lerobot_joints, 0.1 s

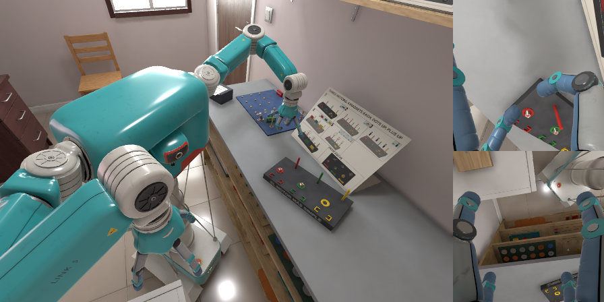R joints 82 69 -43 124 114 -109 -12, 339 -247 324, 0 0 -100, 0 100 0, 126, tips 0 -73 123, 72 0 123, 0 72 123, -72 0 123. L joints 63 105 -72 121 -81 72 100, 338 462 158, 0 0 -100, 34 94 0, 28, tips 0 21 111, 96 0 109, 0 -21 112, -96 0 108. Torso joints 426. Base. Camera 516 -326 745, -37 61 -70, 85 53 2
{"right_j1.pos": 81.6, "right_j2.pos": 69.5, "right_j3.pos": -42.7, "right_j4.pos": 124.1, "right_j5.pos": 113.5, "right_j6.pos": -108.9, "right_j7.pos": -12.1, "right_grip.pos": 100, "right_thumb_x.pos": 0.0, "right_thumb_y.pos": -72.6, "right_thumb_z.pos": 123.2, "right_index_x.pos": 72.4, "right_index_y.pos": 0.0, "right_index_z.pos": 123.3, "right_middle_x.pos": 0.0, "right_middle_y.pos": 72.4, "right_middle_z.pos": 123.3, "right_ring_x.pos": -72.4, "right_ring_y.pos": 0.0, "right_ring_z.pos": 123.3, "left_j1.pos": 63.3, "left_j2.pos": 105.3, "left_j3.pos": -72.1, "left_j4.pos": 121.4, "left_j5.pos": -81.3, "left_j6.pos": 71.9, "left_j7.pos": 100.5, "left_grip.pos": 23, "left_thumb_x.pos": 0.0, "left_thumb_y.pos": 21.0, "left_thumb_z.pos": 111.5, "left_index_x.pos": 96.1, "left_index_y.pos": 0.0, "left_index_z.pos": 108.7, "left_middle_x.pos": 0.0, "left_middle_y.pos": -20.8, "left_middle_z.pos": 111.6, "left_ring_x.pos": -96.0, "left_ring_y.pos": 0.0, "left_ring_z.pos": 108.4, "t1.pos": 425.8, "forward.pos": 0.0, "left.pos": 0.0, "turn_left.pos": 0.0}

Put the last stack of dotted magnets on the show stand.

{"right_j1.pos": 81.6, "right_j2.pos": 69.5, "right_j3.pos": -42.7, "right_j4.pos": 124.1, "right_j5.pos": 113.5, "right_j6.pos": -108.8, "right_j7.pos": -12.1, "right_grip.pos": 100, "right_thumb_x.pos": 0.0, "right_thumb_y.pos": -72.5, "right_thumb_z.pos": 123.2, "right_index_x.pos": 72.3, "right_index_y.pos": 0.0, "right_index_z.pos": 123.3, "right_middle_x.pos": 0.0, "right_middle_y.pos": 72.3, "right_middle_z.pos": 123.3, "right_ring_x.pos": -72.3, "right_ring_y.pos": 0.0, "right_ring_z.pos": 123.3, "left_j1.pos": 60.1, "left_j2.pos": 113.5, "left_j3.pos": -73.8, "left_j4.pos": 123.3, "left_j5.pos": -79.3, "left_j6.pos": 67.6, "left_j7.pos": 102.4, "left_grip.pos": 22, "left_thumb_x.pos": 0.0, "left_thumb_y.pos": 20.6, "left_thumb_z.pos": 111.4, "left_index_x.pos": 96.1, "left_index_y.pos": 0.0, "left_index_z.pos": 108.8, "left_middle_x.pos": 0.0, "left_middle_y.pos": -20.4, "left_middle_z.pos": 111.5, "left_ring_x.pos": -95.7, "left_ring_y.pos": 0.0, "left_ring_z.pos": 108.8, "t1.pos": 425.8, "forward.pos": -0.2, "left.pos": 0.0, "turn_left.pos": 0.0}
